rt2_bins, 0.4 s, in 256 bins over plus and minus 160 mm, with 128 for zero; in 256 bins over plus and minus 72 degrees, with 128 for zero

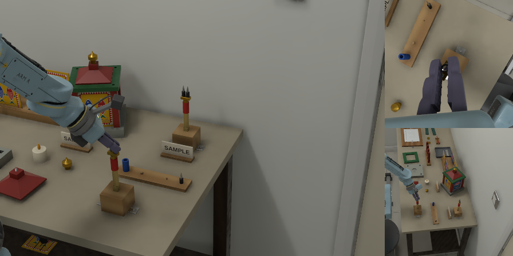R 385 -153 176, 38 -52 -77, -80 -60 1, 9. Camera -615 -755 917, 79 33 -52, 37 -93 -1

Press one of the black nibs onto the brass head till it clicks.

0 128 128 125 128 129 128 171
